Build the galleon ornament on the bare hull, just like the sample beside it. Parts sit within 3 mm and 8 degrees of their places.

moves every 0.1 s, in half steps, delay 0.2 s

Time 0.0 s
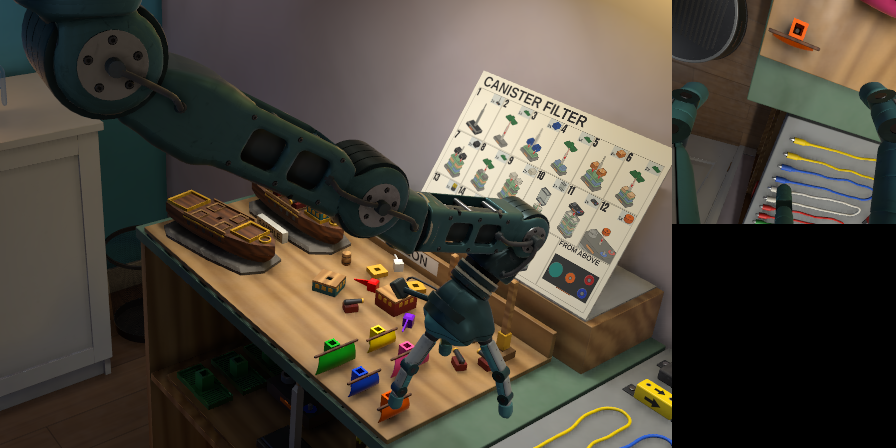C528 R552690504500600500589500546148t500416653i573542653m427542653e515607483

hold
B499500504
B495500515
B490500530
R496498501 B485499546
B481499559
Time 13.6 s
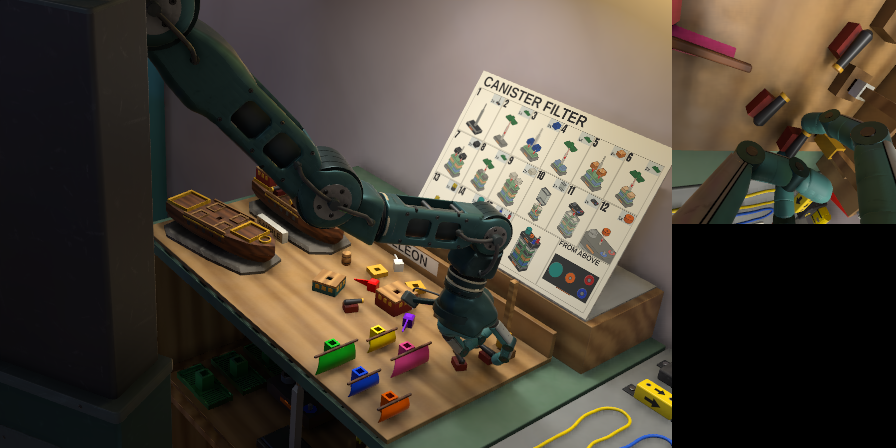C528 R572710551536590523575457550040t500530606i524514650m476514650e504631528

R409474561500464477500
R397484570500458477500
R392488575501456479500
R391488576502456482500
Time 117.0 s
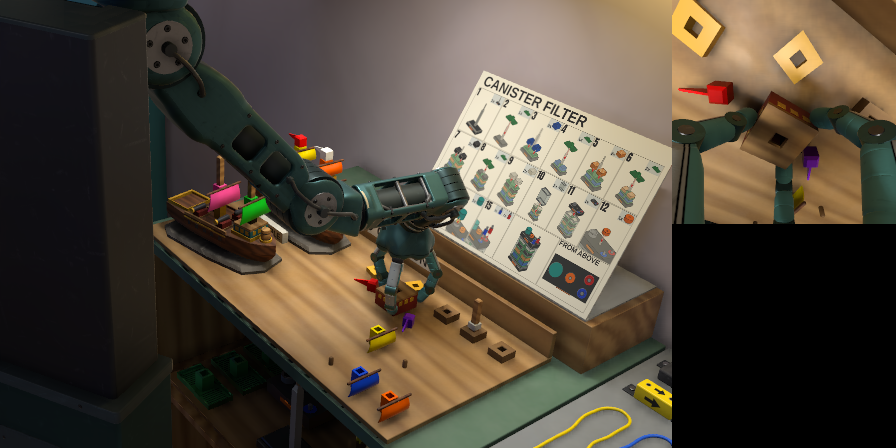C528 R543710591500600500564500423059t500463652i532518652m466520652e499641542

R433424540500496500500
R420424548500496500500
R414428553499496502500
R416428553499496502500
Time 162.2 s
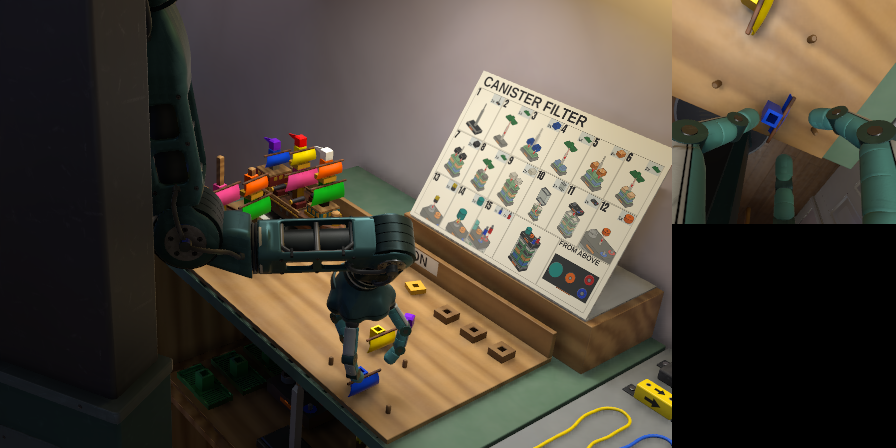C528 R526702532514599501561492421054t500465653i531518652m469518653e463639513

R500520500
R500540500502500501500
R500548500
R500542500
R500528500
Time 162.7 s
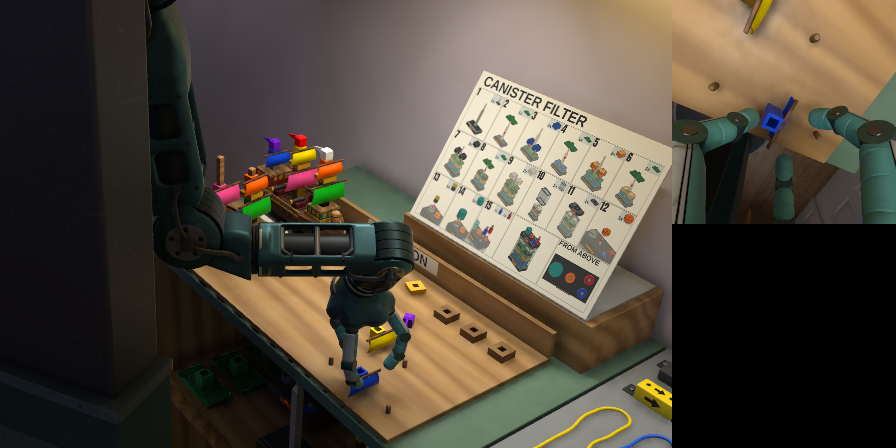C528 R526707532514599502561493421054t500465653i531518652m469518653e464639513

hold
hold
hold
Rt500505500i496498500m505497500
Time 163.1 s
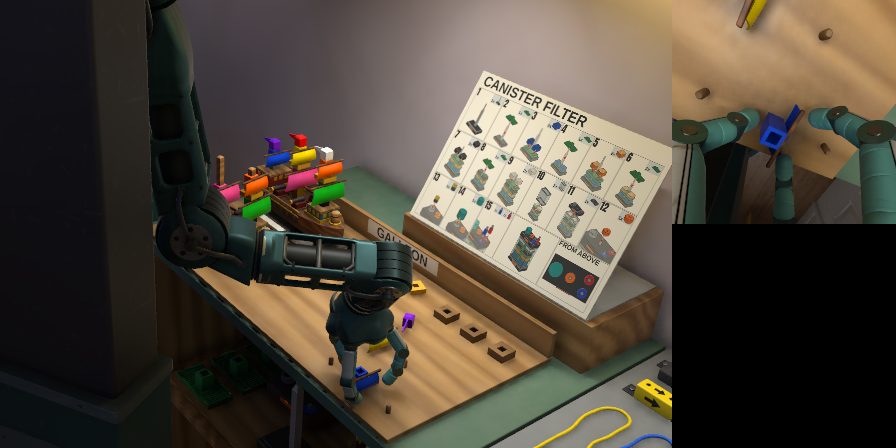C528 R526712532514599502561493421054t500465653i531518652m469518653e464639513

hold
Rt500505500m505497500
Rt500505500i496498500m505497500
Rt500505500i496498500m505497500
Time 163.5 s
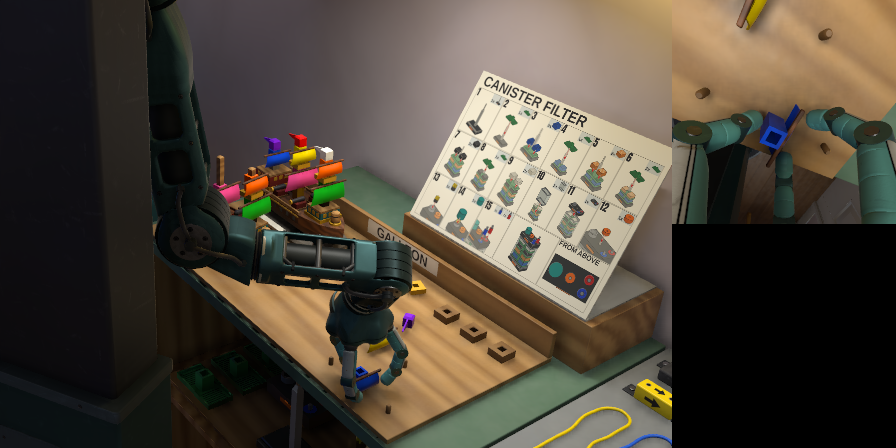C528 R526712532514599502561493421046t500469652i528516652m473516653e464639513

Rt500505500m505497500
Rt500505500i496498500m505497499
Rt500500499i496498501m505497500
Rt500499500m501500500
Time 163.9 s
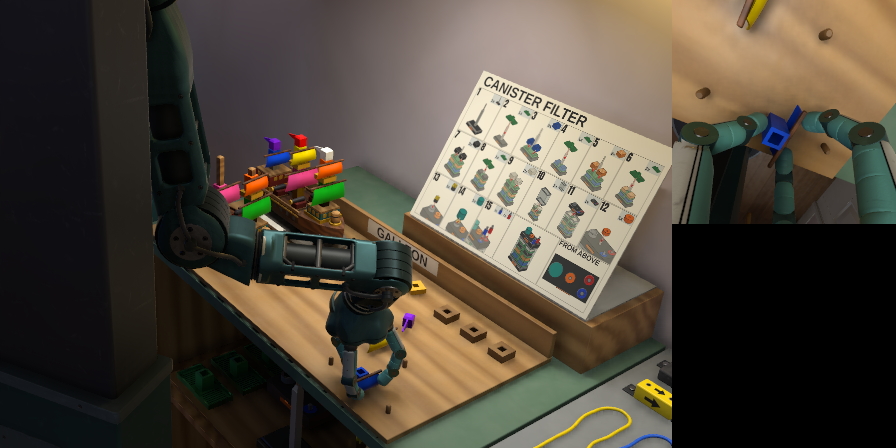C528 R526712532514599502561493421037t500474653i524514652m478513653e464639513

Rt500502499i499500500m502499499
Rt500507498i497498497m505497497
Rt500511497i493496496m509494496
Rt500512496i490494495m511493495
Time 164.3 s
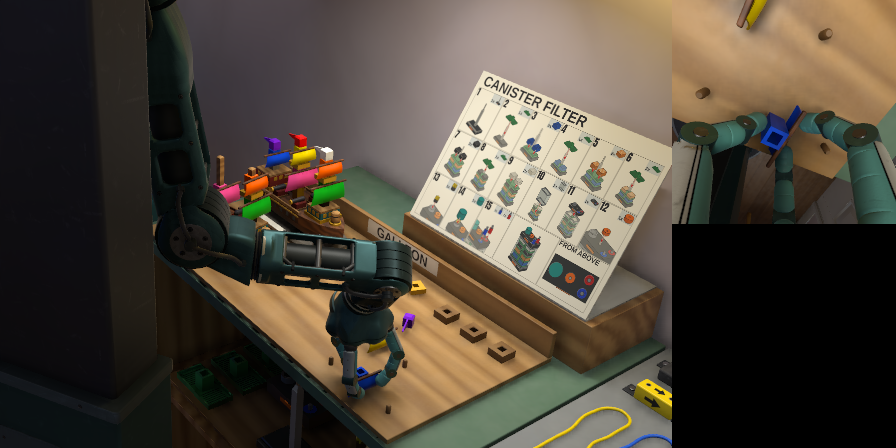C528 R526712532514599502561493421034t500473653i522513653m480512653e464639513

Rt500511496i492495496
R500486500i493496497m509494495
R500464500i495496498m508494496
R487446519i495496498m507494496
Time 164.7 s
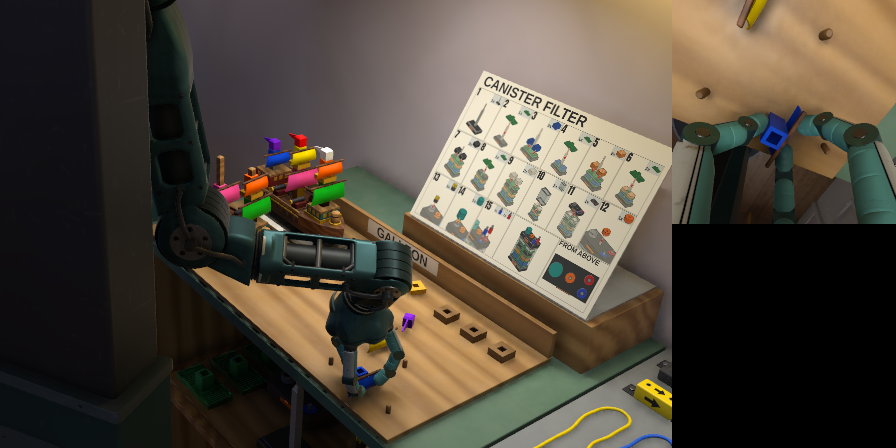C528 R526712532514599502561493421029t500474653i519511651m482510652e464639513

R466440550500498500500i495496498m507494497
R446440576500496500500i495495498m507494497
R437444590500496500500i495495498m507494497
R435448596499496502500i495495498m507493496
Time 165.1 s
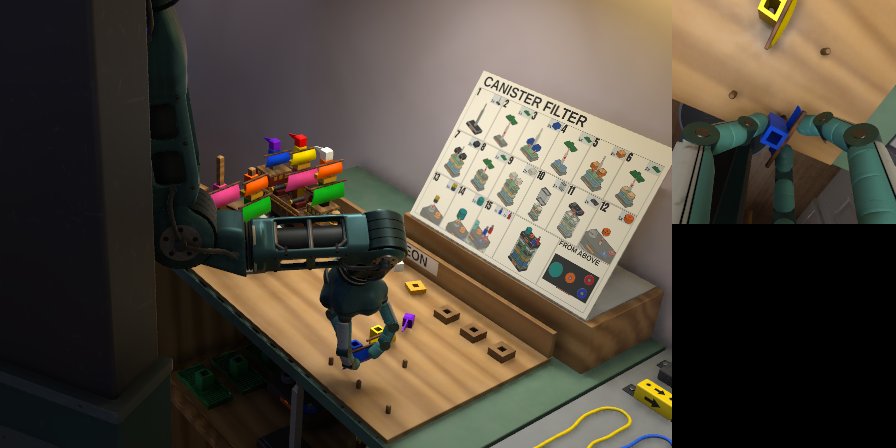C528 R520699541514599502562493422029t500474653i519511651m482510652e458639513

R435450596499496502500i495495497m507493496
R437450597502494501500i495495497m507493496
R437448597i496494497m506493496
R437448597502496501500i496494498m506492496
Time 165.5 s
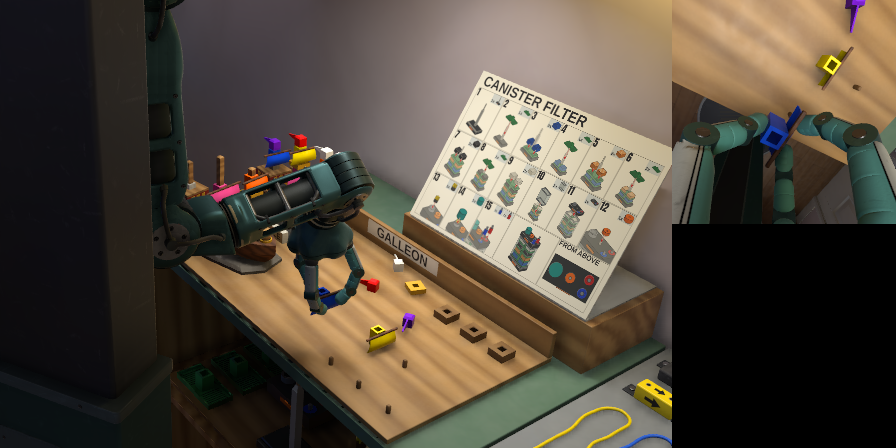C528 R508690558514599501564492424029t500474653i519511651m482510652e454640513

R436448598502496501500i496494498m506492496
R436450598502494501500i496494498m506492497
R436450598502494501500i496494498m506492497
R437448597i496494498m506492497
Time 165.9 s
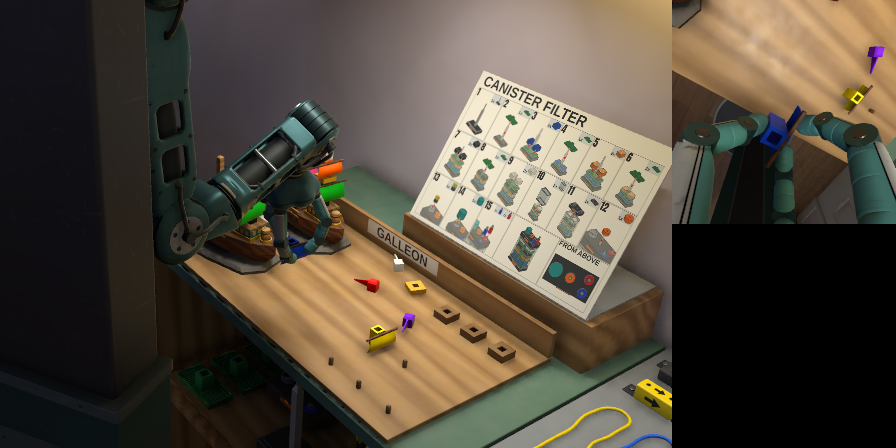C528 R495680577514599502566492426029t500474653i519511651m482510651e455639515

R437448597501496503500i497494498m506492497
R434448598501494503500i497494498m505492496
R434450598i497494498m505492496
R434450598500496500500i497494498m505492496
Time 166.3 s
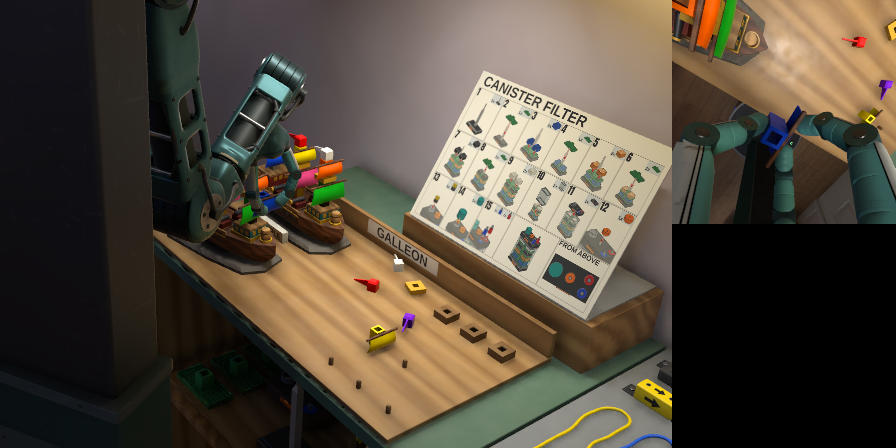C528 R481669597513599503569493428029t500474653i519511651m482510652e459638526

R434454598500496500500i497494498m505492497
R434466600502494501500i497494498m505492497
R430484603502494501500i497494498m505492497
R430502603502494501500i498494498m505491497
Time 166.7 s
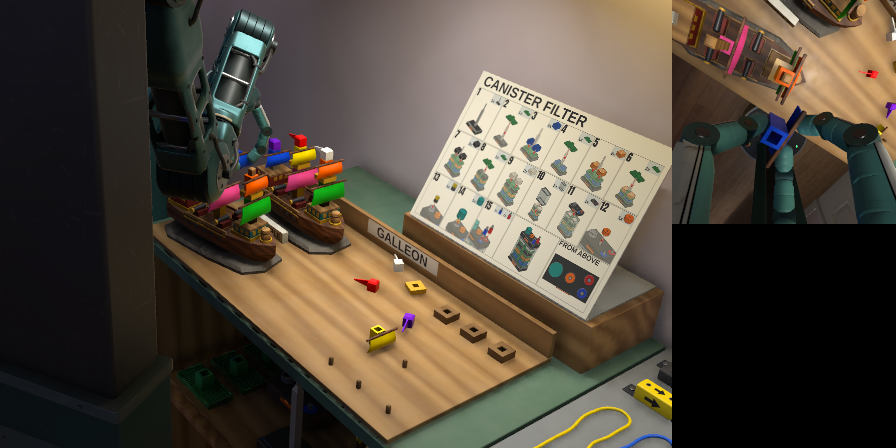C528 R468659617513599503571492430029t500474653i519511651m482510652e460633544

R430514603502494501500i498494498m505491497
R434528598i498494498m505491497
R438544593502496501500i498493499m504491497
R454556571502496501500i498493499m504492497
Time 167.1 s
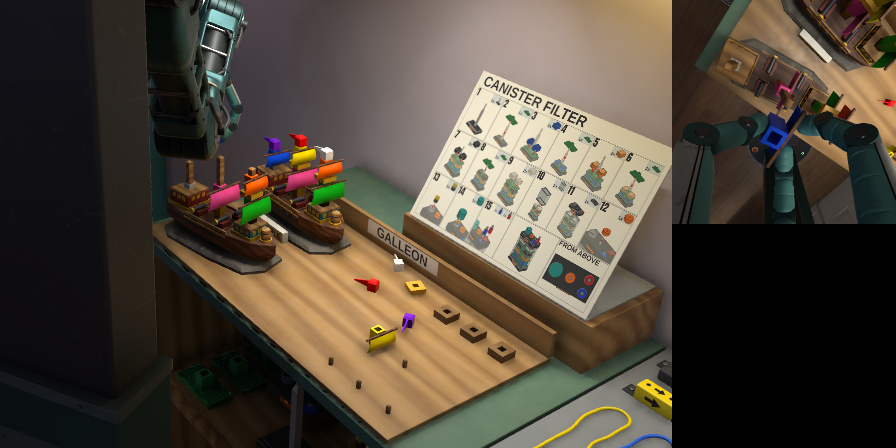C528 R453660638513599503574493433029t500474653i519511651m482510652e456625560

R475556542i498493499m504492497
R490544516i498493498m504492497
R499522504i498493498m504492497
Ri498493498m504492497
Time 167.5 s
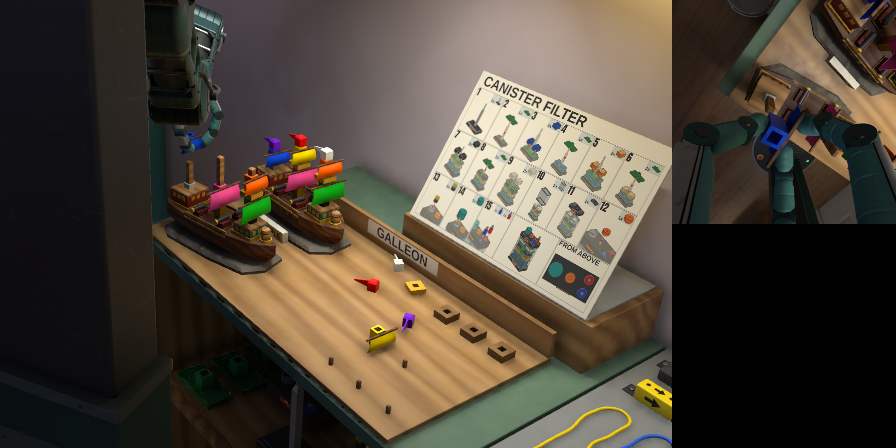C528 R445671651513599504575492434029t500474653i519511652m482510652e451616571

Ri498493498m504492497
Ri498493498m504492497
Ri498493498m504492497
R502502501i498493498m504492497
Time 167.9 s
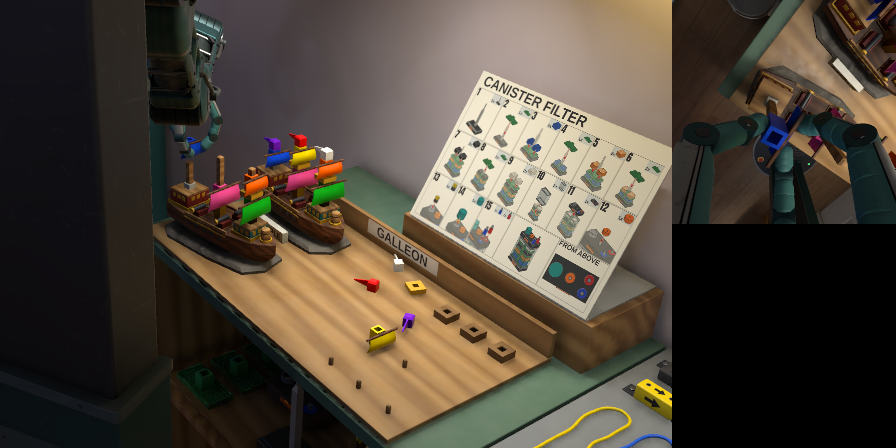C528 R445672651513599504575493434029t500474653i519511652m482510652e451616571

R502512501506496500500t500512495i498493498m504492497
R500520500511492500500i498493498m504492497
R501524498i498493498m504492497
R500520500504496499500i498493498m505492497
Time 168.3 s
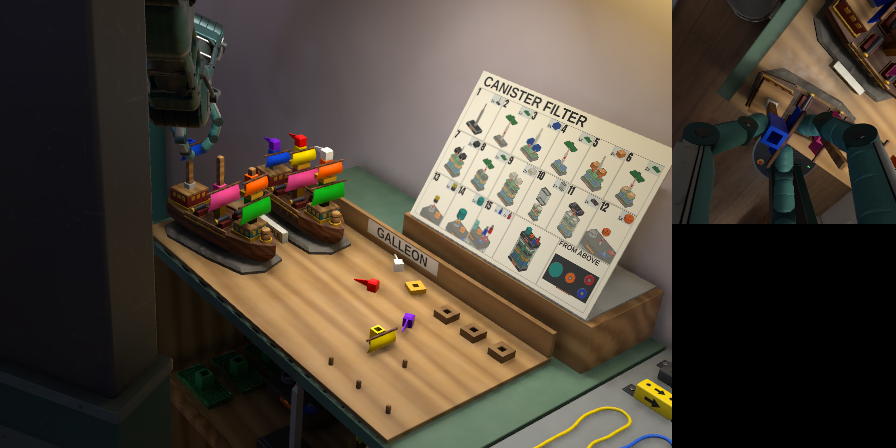C528 R445674651513599507576495436029t500474653i519511652m482510652e452617570

R499520502i498493498m505492497
R500522500i498493498m505492497
R500530500i498493498m505492497
R500542500i498493498m505492497
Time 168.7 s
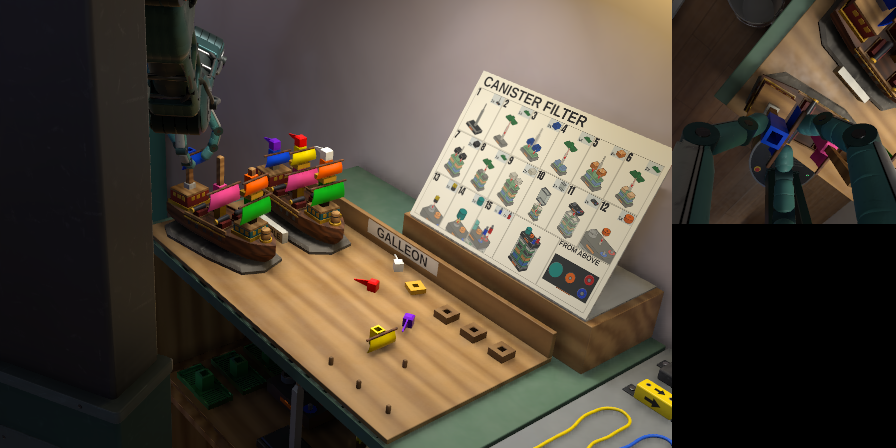C528 R445679651513599510578496437029t500474653i519511652m482510652e452619568

R500542500i498493498m505492497
R500536500i498493498m505492497
R500522500i498493498m505492497
Ri498493498m505492497
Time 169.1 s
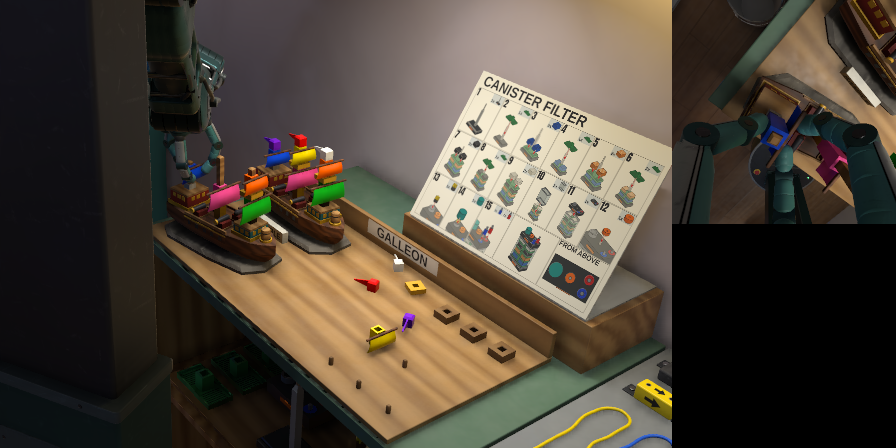C528 R445686651513599510578496437029t500474653i519511652m482510652e452618569

Ri498493498m504492497
Ri498493498m504492497
Rt500509497i498495499m503494498
Rt500503499i500498500m501498500
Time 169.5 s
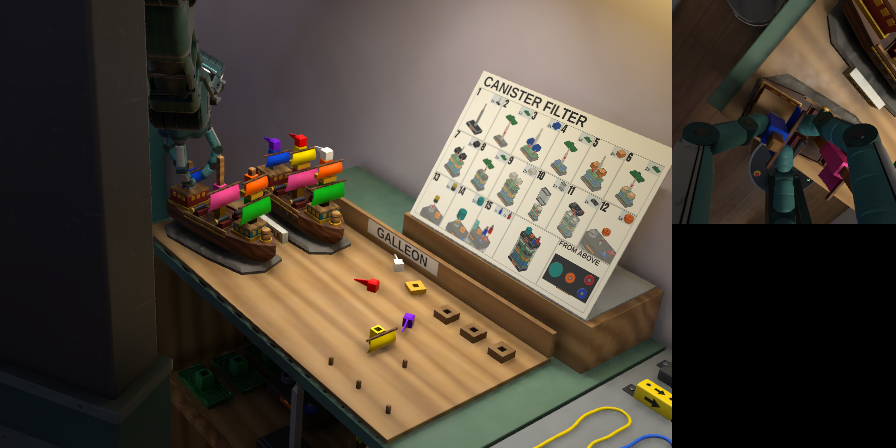C528 R445687651513599511578497437029t500474652i519511651m482510651e452617570

Rt500499500i501500500m499500500
Rt500499500i501501500m499501500
Rt500499500i502501500m498501500
Rt500498500i503501500m497501500
Rt500495499i506503500m493504500
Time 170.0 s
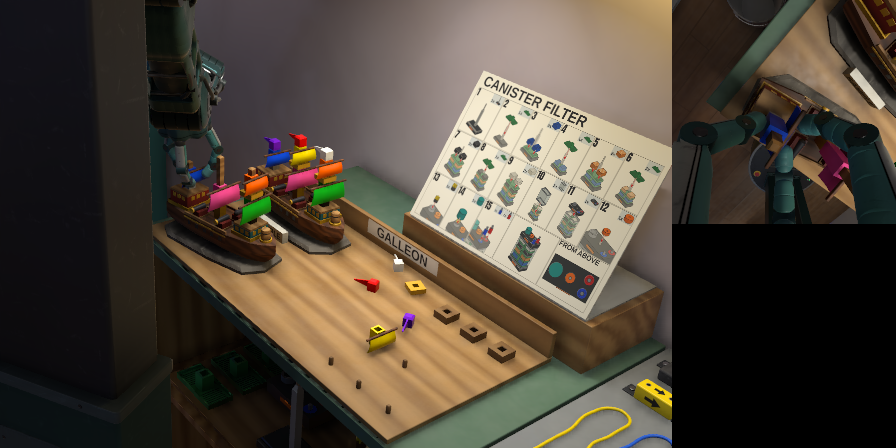C528 R445687651513599511578497437032t500472653i520512652m481511652e452617569

Rt500491499i509505500m490506500
Rt500495500i507504501m492505501
hold
R500496500
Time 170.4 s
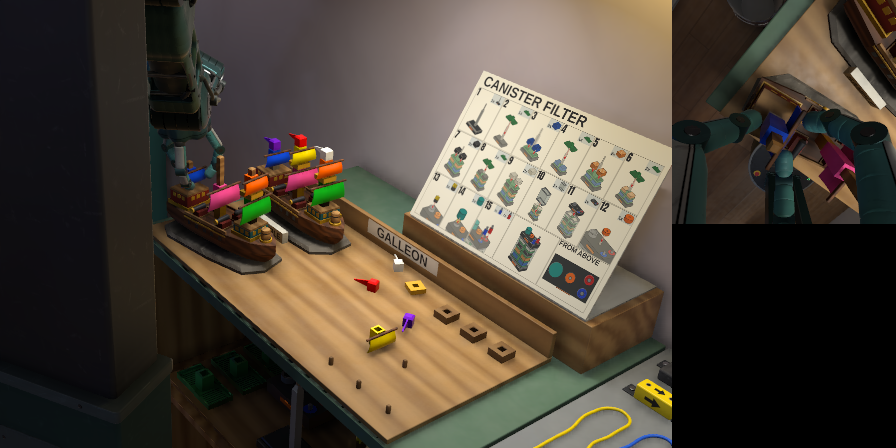C528 R445688651513599510578496437050t500464652i528516652m472516652e452618569

R500474500t500501500
R503448499
R511420491499502502500
R528404480499504502500
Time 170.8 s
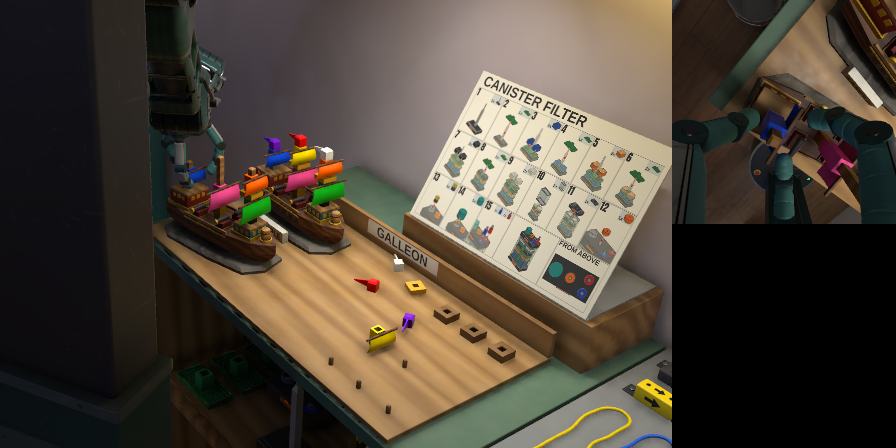C528 R445684651513599510578497438052t500465653i529517653m471517653e452618569

R556412460499508504500
R584432442497512503500
R599454429496516505500
R605468424496518505500
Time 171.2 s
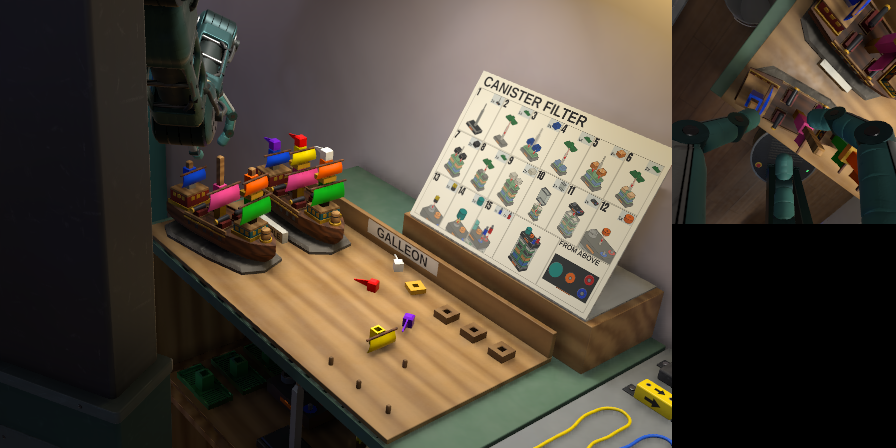C528 R452667646511599510576498435052t500465653i529517653m471517653e454621565

R607484423496518505500
R609494424497516503500
R609502424499516504500
R607506423499516504500
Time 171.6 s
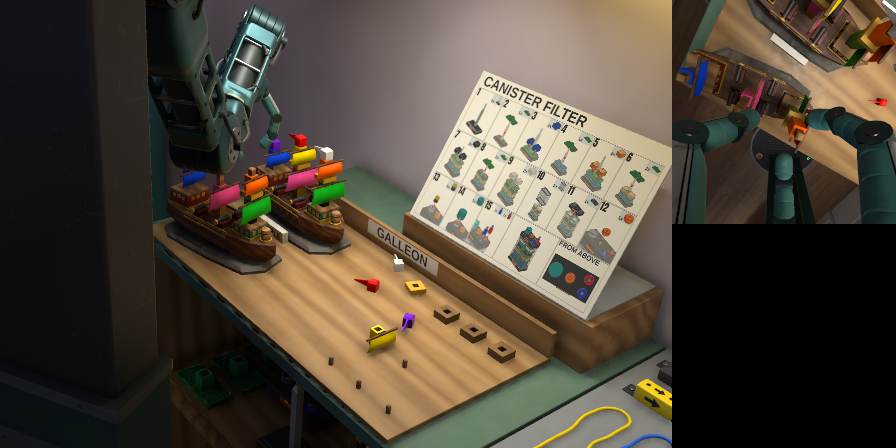C528 R474661630509599507567500426052t500465653i529517653m471517653e463627555

R607508423496518505500
R607506425496518505500
R607506425497516503500
R605506424497516503500
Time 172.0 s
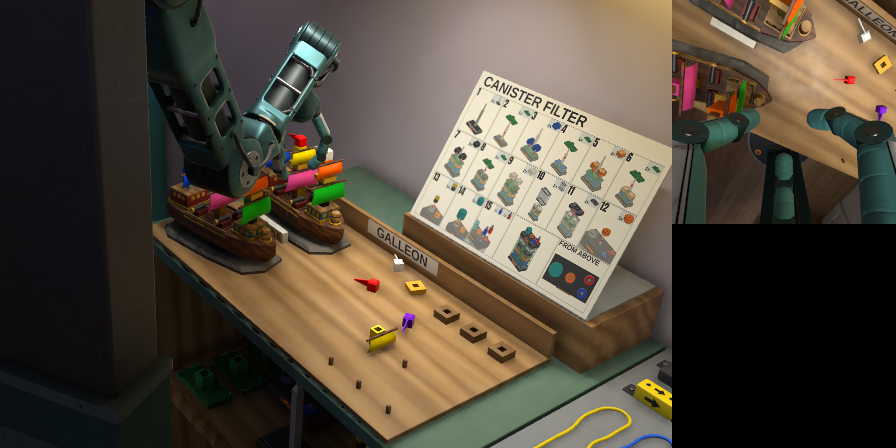C528 R495662615506600506558501419052t500465653i529517653m471517653e470631546

R605506424497516503500
R607506425497518503500
R607506423497518503500
R607506425497516503500
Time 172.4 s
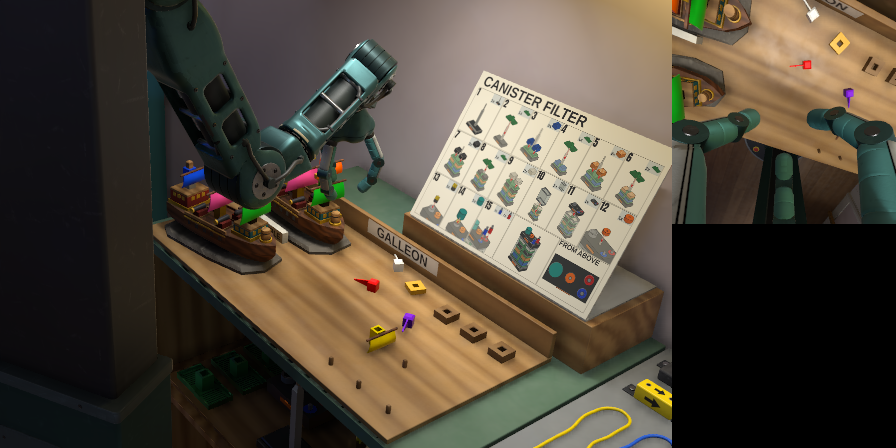C528 R520664597503600503547501412052t500465653i529517653m471517653e481630538

R604506426497516503500
R596510432497516503500
R568524452
R534536474498506499500
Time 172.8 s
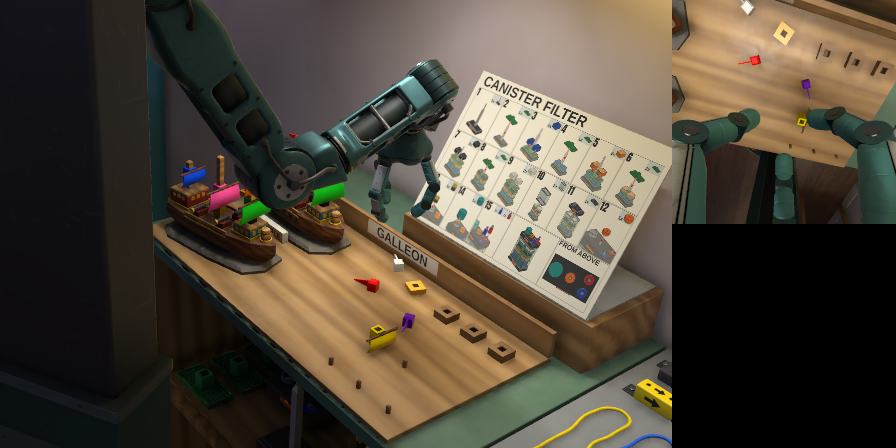C528 R539665584501600502537501407052t500465653i529517653m471517653e489628535

R511528491498502499500
hold
hold
hold
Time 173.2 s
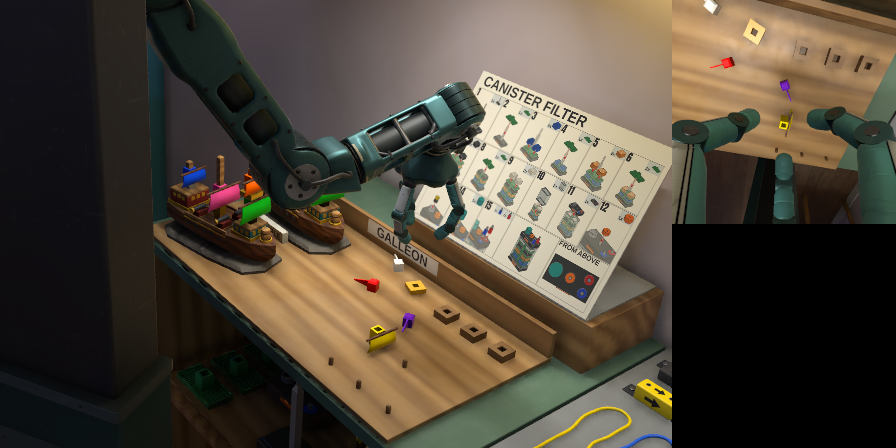C528 R546670578500600501534501406052t500465653i529517653m471517653e494626533

hold
R500508500
R500520500e498518499
R497534501e498536499
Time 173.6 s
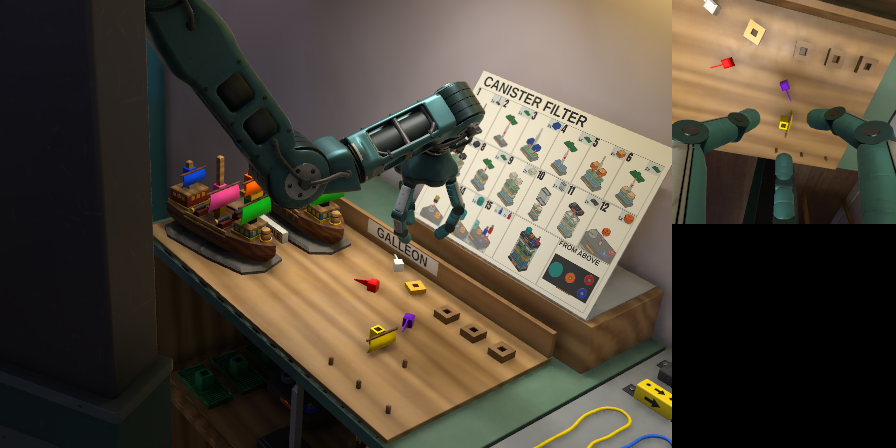C528 R546670578500600500534500406052t500465653i529517653m471517653e494626533

R497546501e498548499
R500556500e498548499
R500556500e498546499
R500548500e500544500
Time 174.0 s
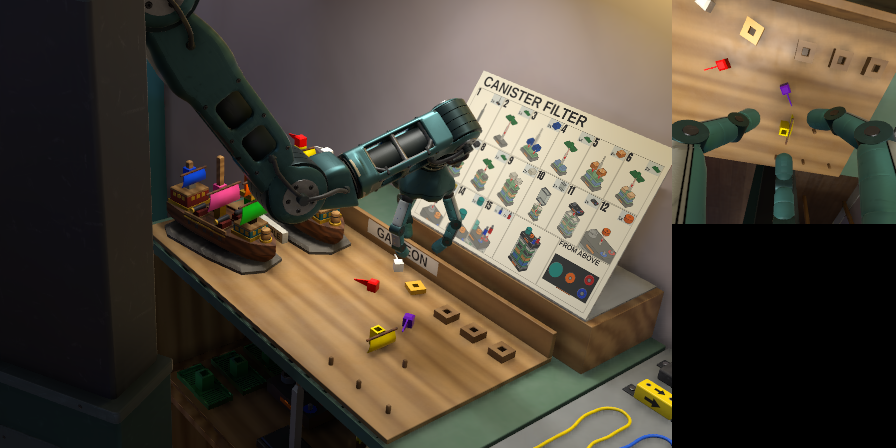C528 R545678579500600500534500406052t500465653i529517653m471517653e493632533

R500542500e500544500
R500540500e500544500
R500540500e500544500
R502542501e500544500
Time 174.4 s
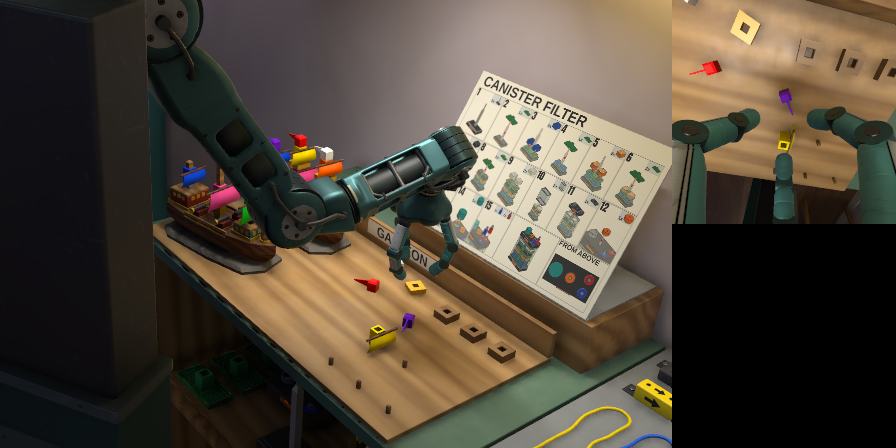C528 R545688578500600500534500406052t500465653i529517653m471517653e493641533

R502544501e500544500
R500544500e500544500
R500542500e500544500
R500536500e500544500
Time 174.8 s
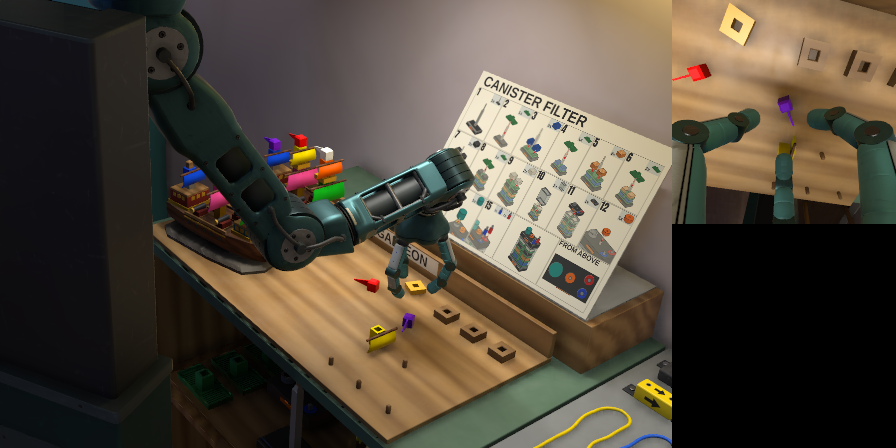C528 R546697579500600500534500406052t500465653i529517653m471517653e493650533

R500526500e502540501
R500512500
hold
hold
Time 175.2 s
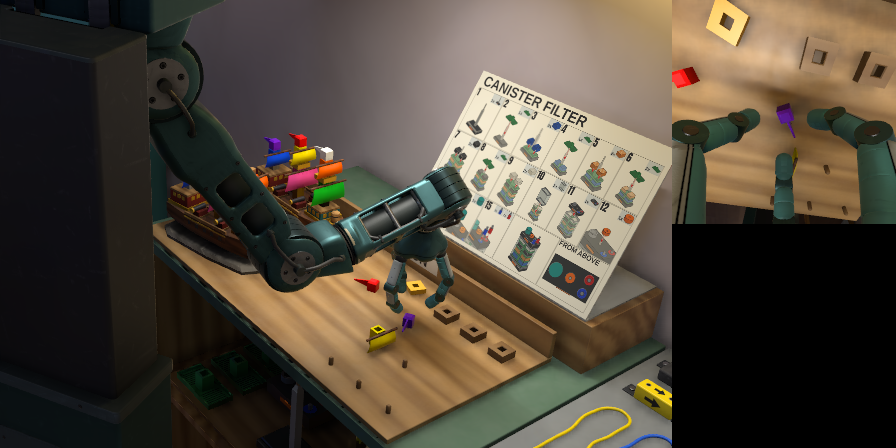C528 R546704579500600500534500406052t500465653i529517653m471517653e494659533

hold
hold
R498522499t500505500i496497500m504497500
R496544499498502499500
R496554499t500505500i495497500m505497500
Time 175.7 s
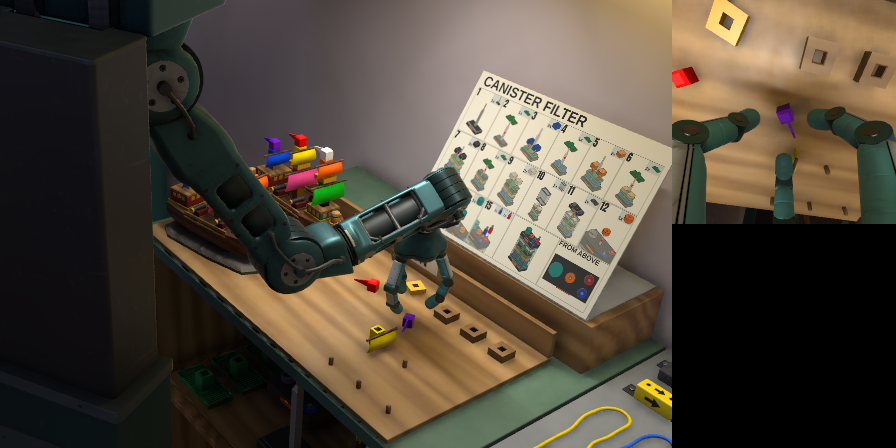C528 R546704579500600500534500406052t500465653i529517653m471517653e494659533

R500546500500500500500t500505500i496497500m504497500
R500528500t500503499i496498499m504498499
Rt500502500i498499500m502499500
Rt500502499i497498499m503498499
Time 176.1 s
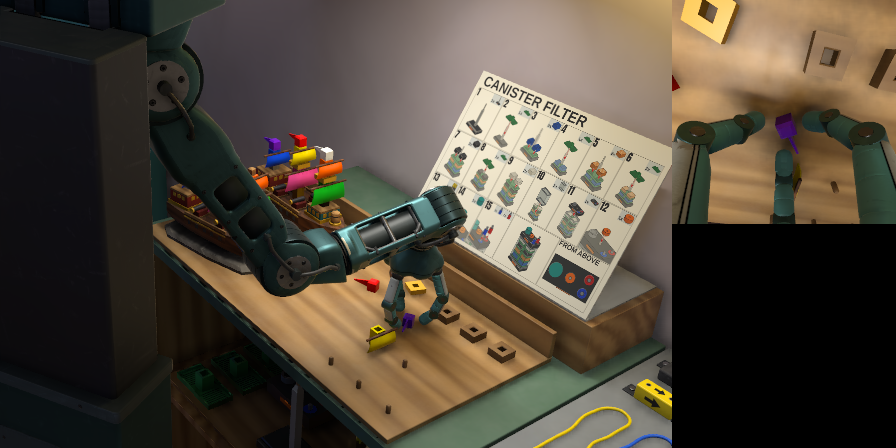C528 R545713578500600500533500406040t500471653i524514653m476514653e492660532

Rt500505499i493496498m507496498
Rt500506498i493496497m507496497
Rt500507497i491495496m509495496
Rt500499501i502501502m498501502
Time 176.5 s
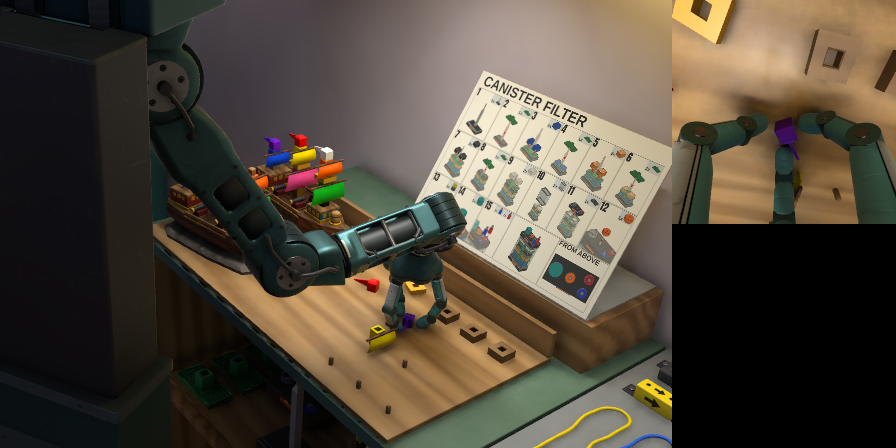C528 R545714578500600500534500406032t500475652i521512652m480512652e492660532

Rt500500502i501501503m499501503
Rt500496502i504502502m496502502
Rt500503499i496498498m504498498
Rt500507497i490494495m510494495
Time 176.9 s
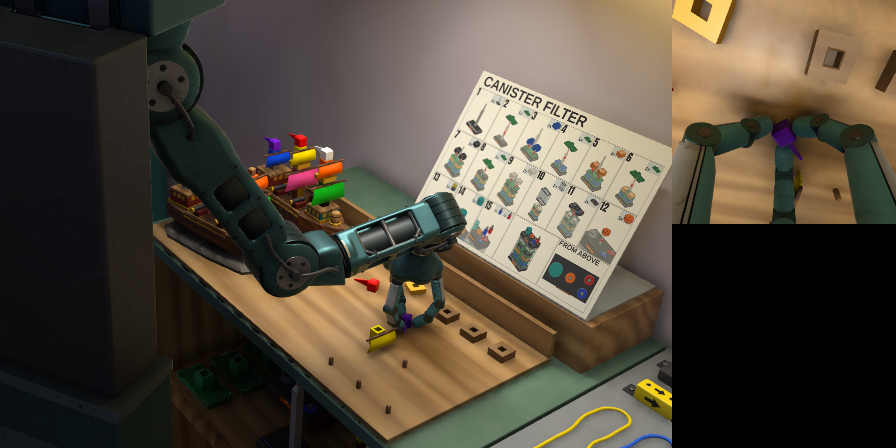C528 R545714578500600500534500406025t500478651i517510651m483510651e492660532

Rt500509497i490494496m510494496
Rt500497501i504503502m496502502
Rt500499501i502501501m499501501
Rt500502499i497498498m503498498
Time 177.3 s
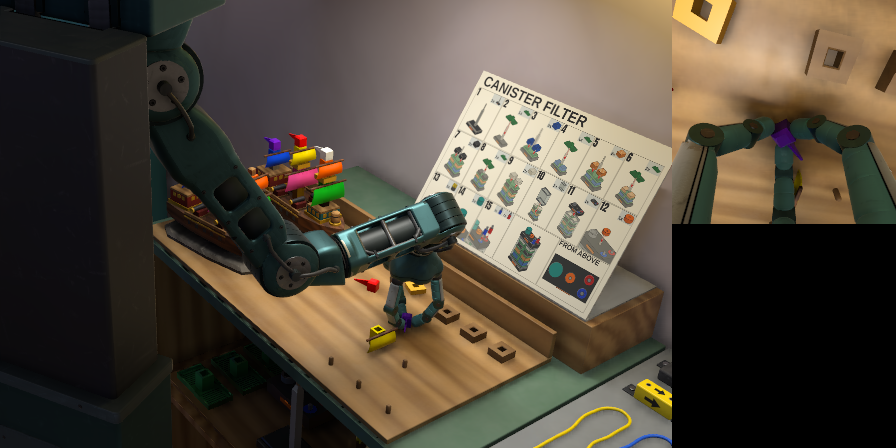C528 R545714578500600500534500406017t500481651i513508650m487508650e492660532

Rt500506498i493496497m507496497
Rt500504499i495497498m505497498
hold
R500496500
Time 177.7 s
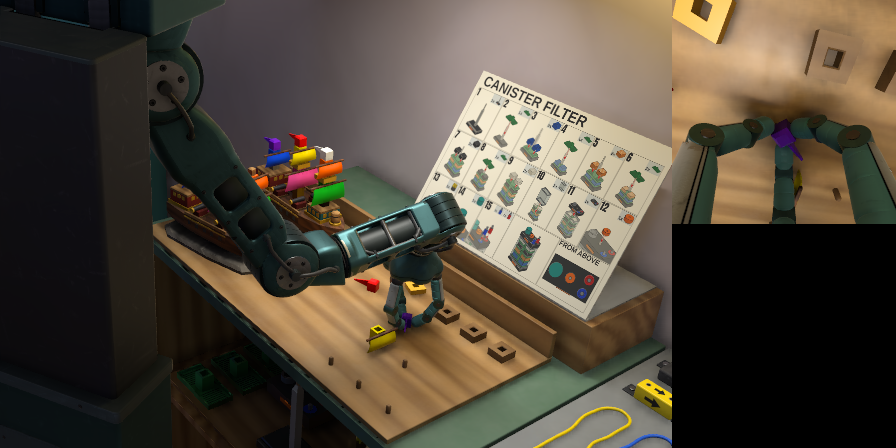C528 R545714578500600500534500406017t500481651i513508650m486508650e492660532

R502476501
R506454508502498494500
R524444536514486477500t500504498
R538446566526472462500m505497497
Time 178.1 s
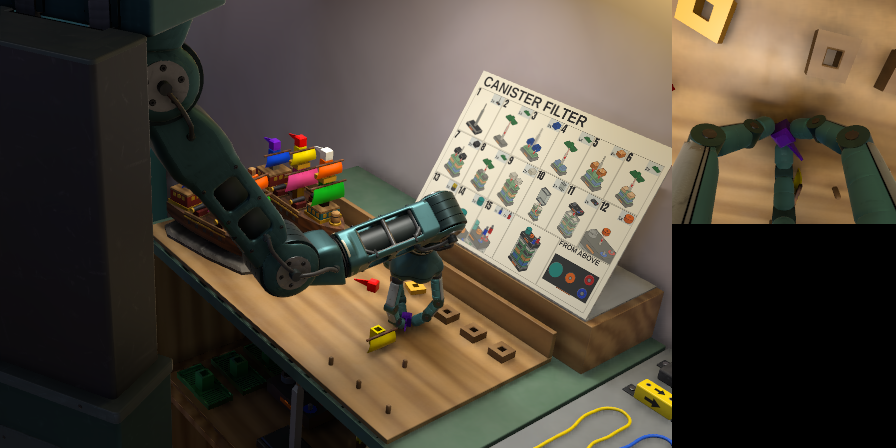C528 R545712578500600500533500406017t500481651i514508650m486508651e492660532

R539446590530456451500i496497498
R528444601527446448500
R510440605520440448500t500504498i495497497m506496497
R495436604515438450500t500505498i494496497
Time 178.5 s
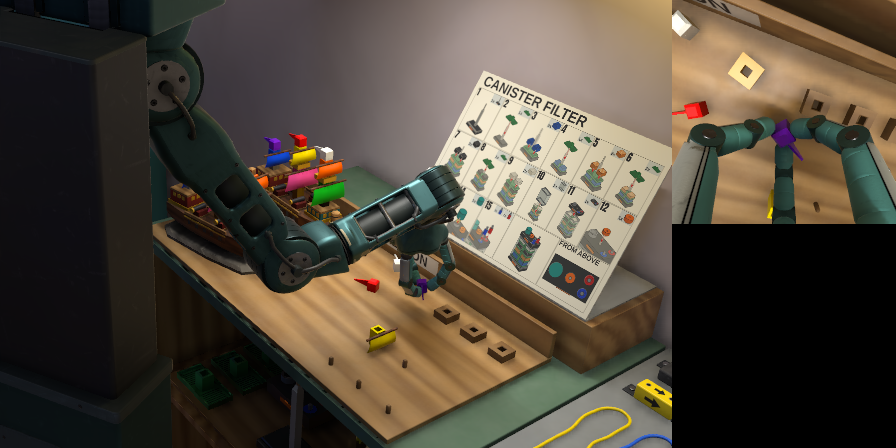C528 R552701590521596516550503414017t500481651i514508650m487508650e492660534

R481432603508436452500
R472432600504438453500
R461430599501440454500m507496497
R452432596499442455500
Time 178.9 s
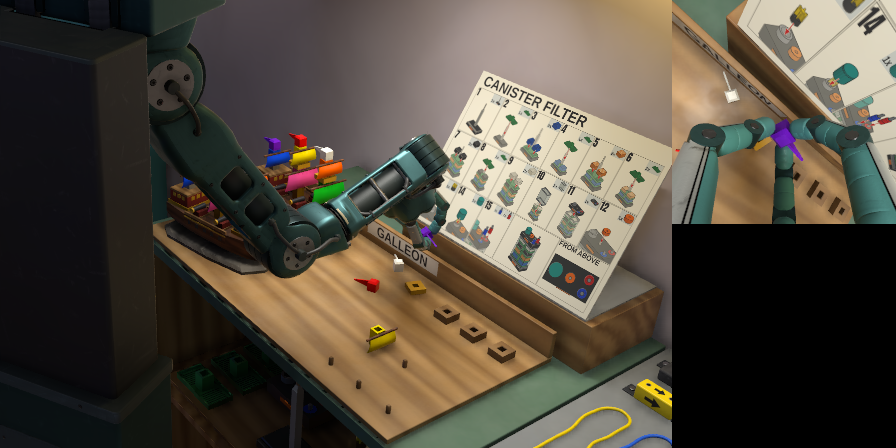C528 R552686615542580543583484447016t500481651i513508650m487508650e492656544

R445430591496442456500
R440432587494444458500
R437430584491446459500
R431430582489446458500
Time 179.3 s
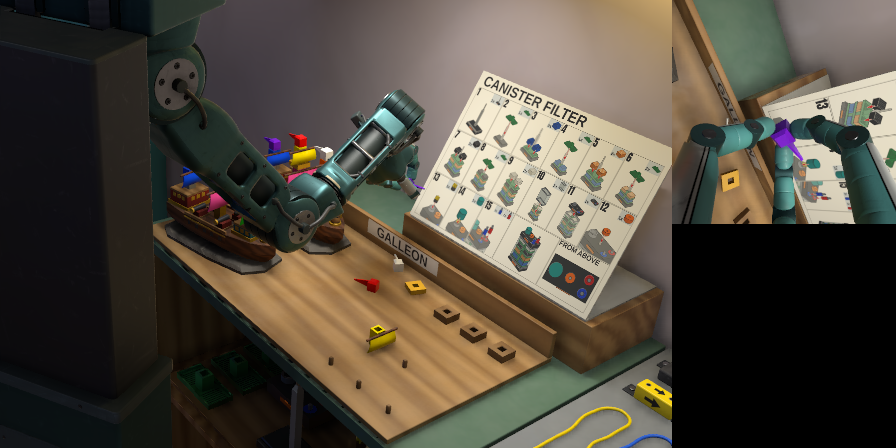C528 R543673632545568558589459479016t500481651i513508650m487508650e491653552

R424434577489448458500
R417440575487446457500
R409458574484444454500
R400476573481442451500
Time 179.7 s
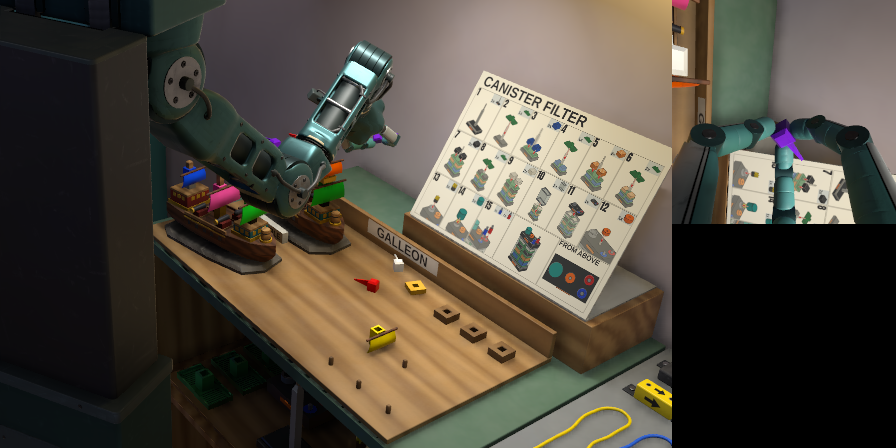C528 R529659650539560570574434515016t500481651i513508650m487508650e487645564

R394492567479440450500
R392498562479440450500
R391502553477438452500
R391502545477438452500
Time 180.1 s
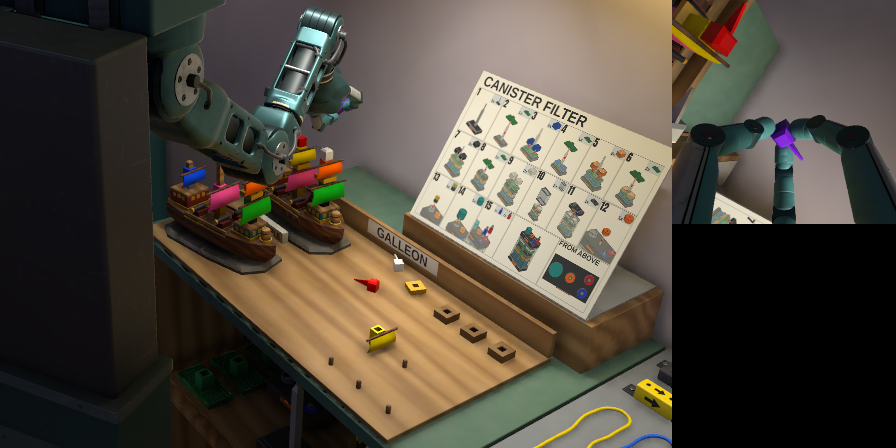C528 R509653664529558576536419547016t500481651i513508650m487508650e478639576

R393508535474438453500
R396518525471438454500
R400524518471438456500
R404530509468438457500
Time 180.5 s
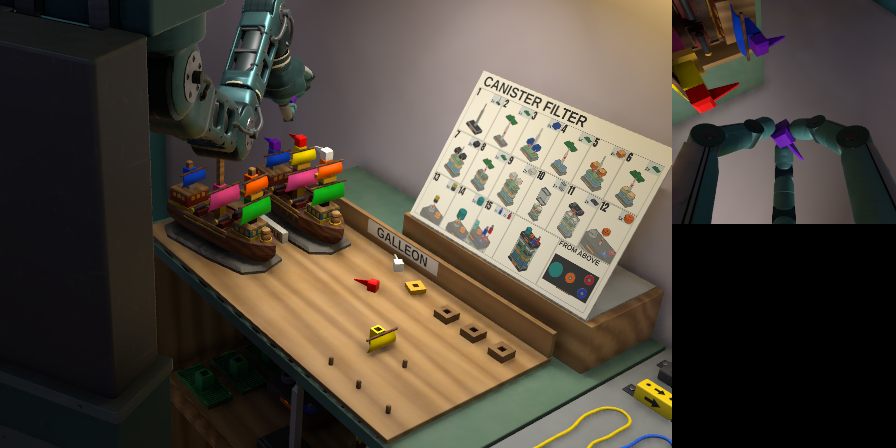C528 R487654674516563576483426565016t500481651i513508650m487508650e464634583

R409530500468438459500
R412530493464436462500
R419528483461436465500
R424526474459436471500
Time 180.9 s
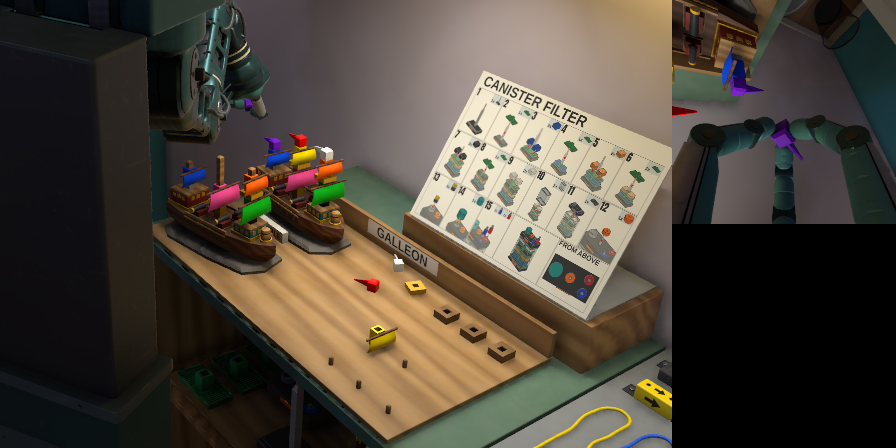C528 R466660676505576565435453560016t500481651i513508650m487508650e452630587

R433526462454438475500
R441524452450440478500i495497498m506495497
R455520436444446485500m506495497
R466520427442456490500m506495497
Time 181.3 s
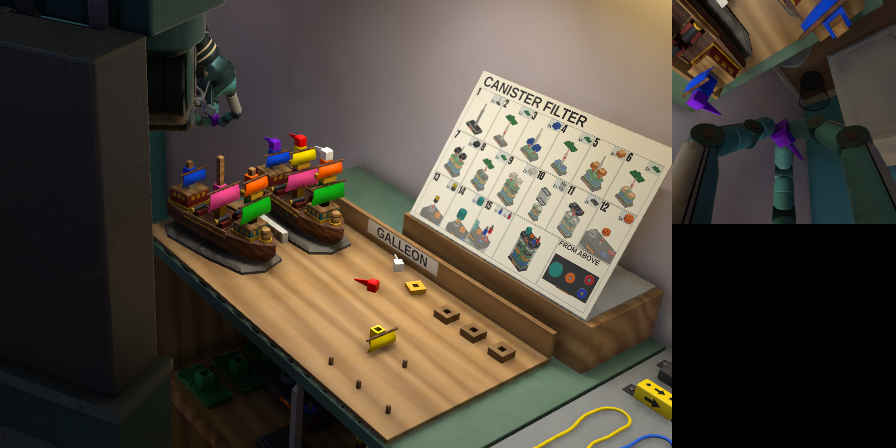C528 R451666670499591541407484533016t500481651i513508650m487508650e443625588

R479526440455470495500m506495497
R490534463473484497500m506495496
R498526482487494500500m506495496
R499510496m506495496
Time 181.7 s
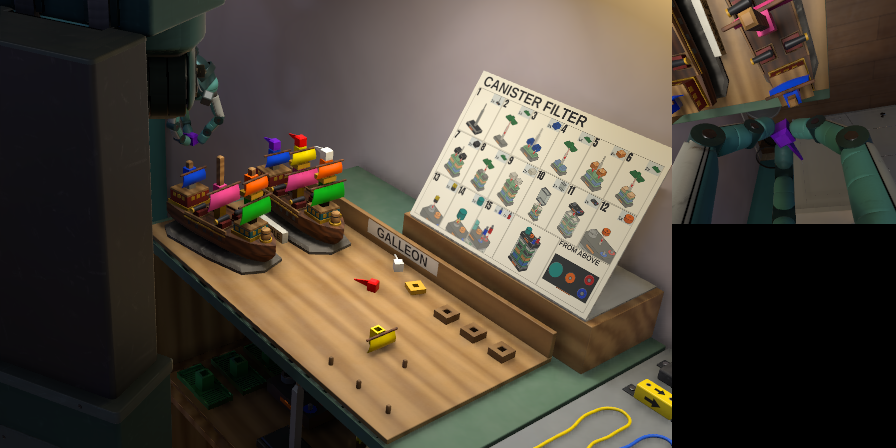C528 R443672655500600503400500503016t500481651i513508650m487508651e437621589

Rm506495497
R500500500m506495497
R500502500m506495497
R499510497500506500500m506495497
